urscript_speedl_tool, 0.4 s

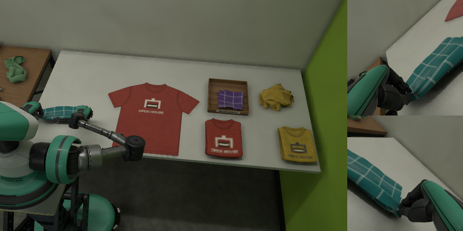R -468 1407 951, -1 98 17, -4 -17 98, 0, tips 13 42 125, 21 49 125, 1 51 126, -12 47 122, -28 49 109. L -709 1406 971, 5 98 18, -23 18 -96, 0, tips 15 -36 125, 21 -50 125, 3 -51 125, -12 -47 122, -28 -49 110. Base. Camera 2262, 2 82 57, 100 -2 0

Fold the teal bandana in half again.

speedl(in_tool([0.009, -0.069, 0.051, 0.12, 0.00, 0.00]), a=5) # right
rq_move(255) # right
set_thumb([0.000, 0.000, 0.000]) # right
set_index([0.000, 0.000, 0.000]) # right
set_middle([0.000, 0.000, 0.000]) # right
set_ring([0.000, 0.000, 0.000]) # right
set_little([0.000, 0.000, 0.000]) # right
speedl(in_tool([0.008, 0.071, 0.050, -0.13, -0.01, 0.00]), a=5) # left
rq_move(255) # left
set_thumb([0.000, 0.000, 0.000]) # left
set_index([0.000, 0.000, 0.000]) # left
set_middle([0.000, 0.000, 0.000]) # left
set_ring([0.000, 0.000, 0.000]) # left
set_little([0.000, 0.000, 0.000]) # left
set_base([0.000, 0.000, 0.000])
